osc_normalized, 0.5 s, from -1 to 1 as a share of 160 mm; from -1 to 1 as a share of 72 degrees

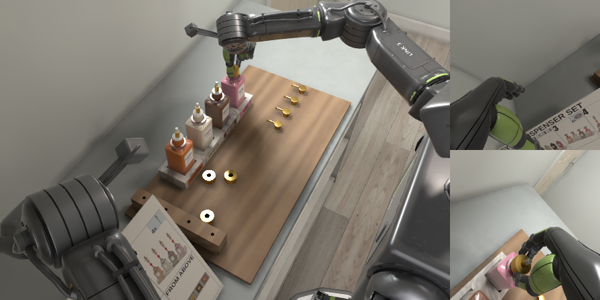R 597 -325 164, 1 2 -100, 30 -95 -1, 28, tips 16 26 124, 23 69 125, 5 69 124, -10 43 56, -22 41 51. L 467 356 411, 0 0 -100, -100 0 0, 96, tips 15 12 123, 21 -106 124, 4 -106 125, -13 -107 122, -28 -104 102. Base. Camera 158 455 920, 32 -54 -78, -86 -51 -1

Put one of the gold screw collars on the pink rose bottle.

[0.002, -0.004, -0.002, -0.006, 0.006, -0.602, 0.73, -0.013, -0.036, 0.013, 0.003, 0.018, 0.005, 0.001, 0.021, 0.004, 0.000, 0.000, 0.000, 0.000, 0.000, 0.000, 0.000, 0.000, 0.000, 0.000, 0.000, 0.000, -1.00, 0.000, 0.000, 0.000, 0.000, 0.000, 0.000, 0.000, 0.000, 0.000, 0.000, 0.000, 0.000, 0.000, 0.000, 0.000, 0.000, 0.000, 0.000]
